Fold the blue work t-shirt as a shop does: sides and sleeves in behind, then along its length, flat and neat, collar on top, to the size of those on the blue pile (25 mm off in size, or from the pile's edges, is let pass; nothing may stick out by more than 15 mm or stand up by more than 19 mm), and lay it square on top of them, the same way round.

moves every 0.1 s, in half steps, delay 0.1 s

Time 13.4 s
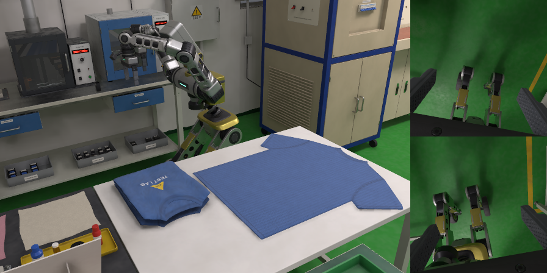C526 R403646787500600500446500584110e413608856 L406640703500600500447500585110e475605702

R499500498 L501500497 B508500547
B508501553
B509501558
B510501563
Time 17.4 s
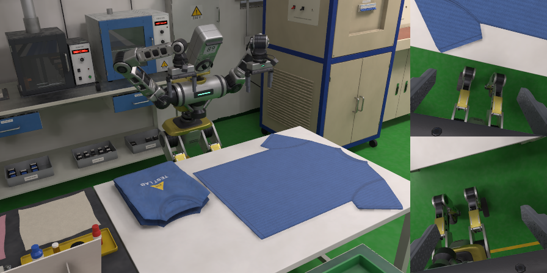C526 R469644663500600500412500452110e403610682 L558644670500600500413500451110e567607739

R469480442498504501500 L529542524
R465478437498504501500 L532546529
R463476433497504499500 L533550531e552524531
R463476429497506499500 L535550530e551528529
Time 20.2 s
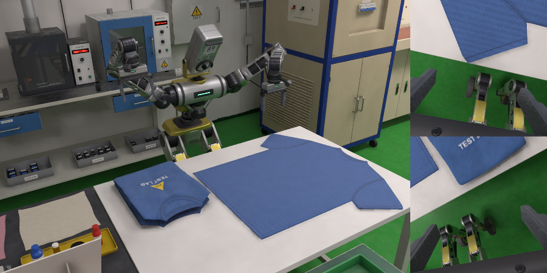C526 R427633622514599492403512478110e395615682 L578673688500600500413500452110e593621758

R442540501498514482500e443546521
R447548502499512479500e444554520
R458556500501510478500e448560516
R471562499502506477500e453566508
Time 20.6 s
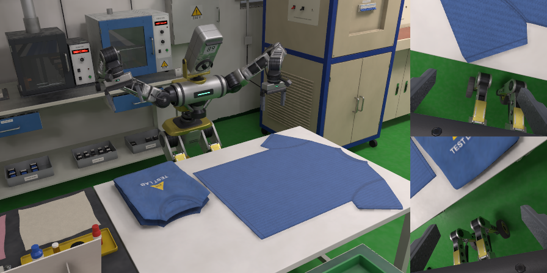C526 R415642622528596489404526487110e382625687 L578673688500600500413500452110e593621758

R488566496503502475500e459572502
R503570493503500475500e466576495
R523570491501496476500e474578488
R544568491501490476500e483580480
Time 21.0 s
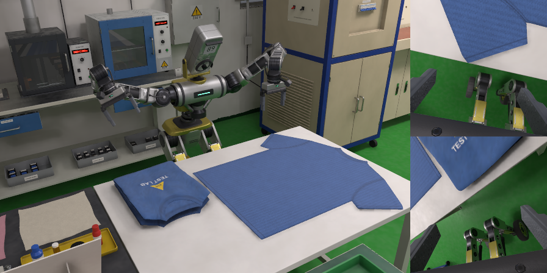C526 R413656621545589491411544489110e373640687 L578673688500600500413500452110e593621758

R563562492502486477500e494578471
R580554493502484477500e503578463
R595546493501480478500e515570453
R606540496501478483500e526564446
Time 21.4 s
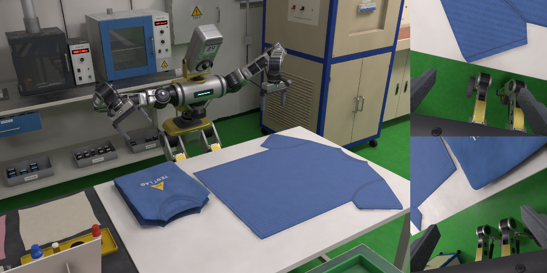C526 R431670620562579499423560479110e373661679 L578673688500600500413500451110e593622759

R608538496503478486500e536552440 Le499498498
R608534496505478490500e542538439
R605534494507478496500e552528435
R596538492508480502500e557516436
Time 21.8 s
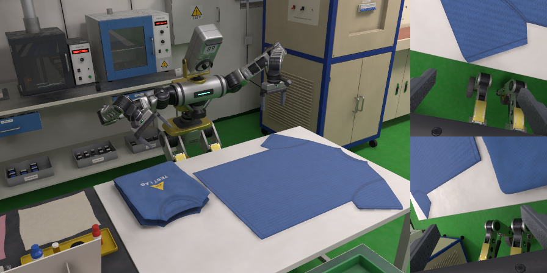C526 R451677619566574511431566471110e379669669 L578673688500600500413500452110e593621758

R585536492508484509500e557504444
R577534495507486512500e555490449
R570532494505488516500e556484454
R564530493501488521500e556478458
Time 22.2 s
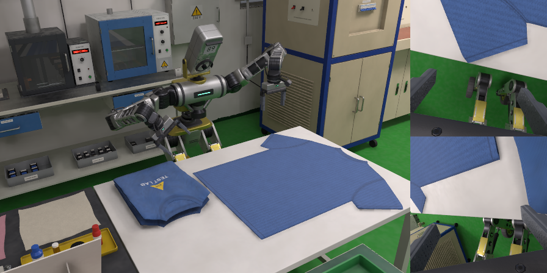C526 R469685618559578523430563466110e392670657 L578673688500600500413500452110e593621758

R558526495498488523500e557472462
R551520494496490524500e554466469 Le501492502
R542516493494492525500e550460478
R534510491490494525500e548456482
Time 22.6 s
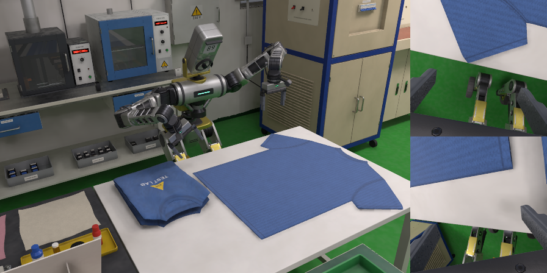C526 R481690617542587526424550459110e404664649 L578673688500600500413500451110e593620759

R526504489488496526500e545458486
R520500487487498525500e542458488
R514500484487498525500e539456495
R508496483486498523500e537454498
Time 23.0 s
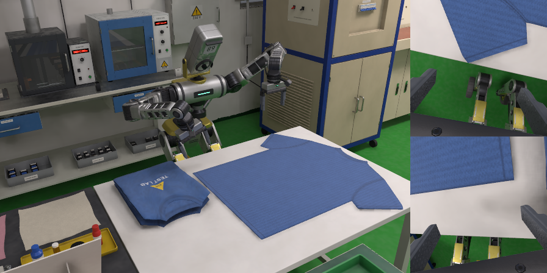C526 R486691615525595519417531453110e415655646 L578673688500600500413500452110e593621759

R504492483485500521500e532458502
R501488483486502518500e527464502
R498488482487502517500e525468503
R498488485488502515500e521472503
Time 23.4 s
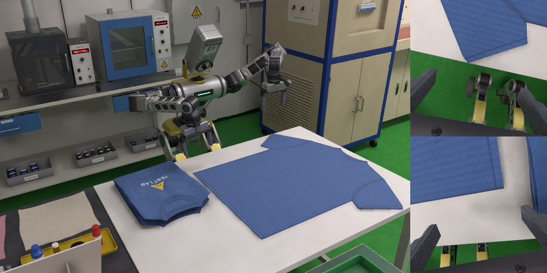C526 R487689611510599508414513451110e422646646 L578673688500600500413500452110e593621759

R497488488491502512500e518474506
R495490489492502510500
R496492490493502507500
R499494494496500505500
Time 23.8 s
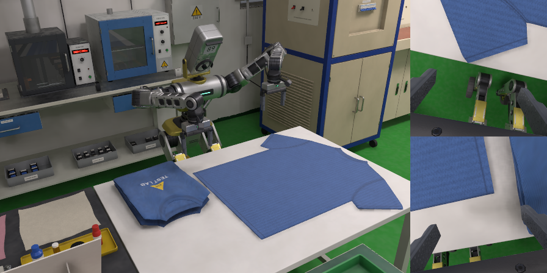C526 R486687608501600501412502452110e426641647 L578673688500600500413500452110e593621759

hold
hold
hold
R502506499500500500460 L503514501500500500460
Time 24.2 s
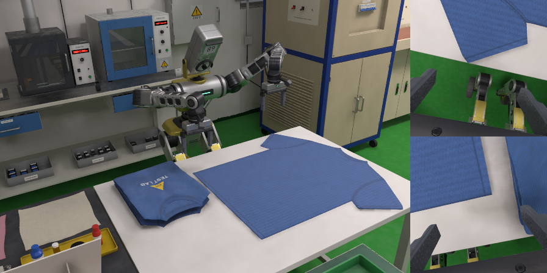C526 R486686608500600500412500452110e427640647 L578673688500600500413500452110e593621759

R504512495500500500460 L506530501500500500460e516522499
R506520494500500500460 L507540500500500500460e522532498
R506524494500500500465 L507544500500500500475
R506528494 L507552500
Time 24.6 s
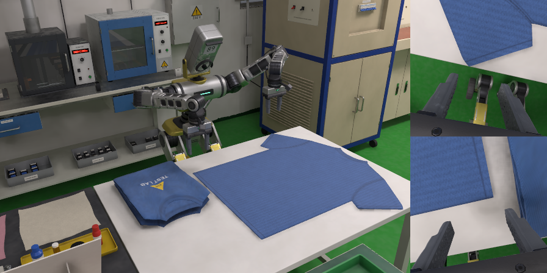C526 R487690607500600500412500452061e427642646 L579681688500600500413500452045e596626758

R506532494 L507558500
R506538494 L504564500
R504544495e501510497 L504566500
R503546498499502498500 L503564501500502500500e518536496
